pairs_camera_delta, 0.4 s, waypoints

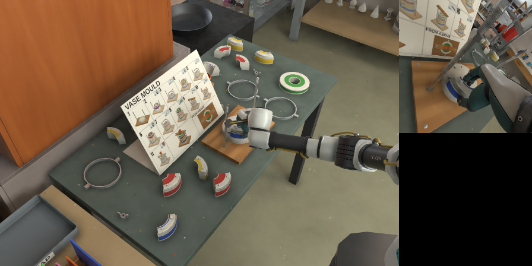R 166 -8 1495, -1 61 79, -17 -78 60, 29, tips 15 24 124, 23 68 126, 6 68 125, -10 43 56, -22 42 51. Base. Camera 1148, 0 -69 -72

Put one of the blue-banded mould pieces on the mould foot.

position x=+0 y=+1 z=+1 rotation rx=-0.2 ry=+0.0 rz=+0.0 grip=+17 thumb thumb_x=+0 thumb_y=-7 thumb_z=+0 index index_x=+0 index_y=+10 index_z=+0 middle middle_x=+0 middle_y=+10 middle_z=+0 ring ring_x=+0 ring_y=-1 ring_z=+4 little little_x=+1 little_y=-2 little_z=+3 | base forward=+0 left=+0 turn_left=+0.0
